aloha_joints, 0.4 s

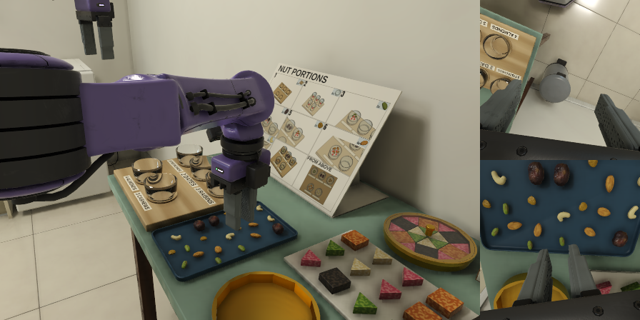R joints 119 72 54 98 68 96 -98, 495 -414 75, 0 0 -100, 100 3 0, 24. L joints 154 13 38 88 3 -95 65, 491 109 303, 0 0 -100, 0 100 0, 94. Torso joints 683. Base. Camera 138 -782 413, 63 66 -41, 73 -68 3
[2.695, 0.236, 0.655, 1.531, 0.050, -1.665, 1.137, 1.00, 2.070, 1.250, 0.938, 1.706, 1.192, 1.677, -1.714, 0.25, 0.683, 0.000, 0.000, 0.000]

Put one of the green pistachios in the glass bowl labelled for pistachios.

[2.694, 0.235, 0.655, 1.530, 0.050, -1.666, 1.137, 1.00, 1.979, 1.228, 0.923, 1.687, 1.220, 1.545, -1.723, 0.18, 0.683, 0.000, 0.000, 0.000]
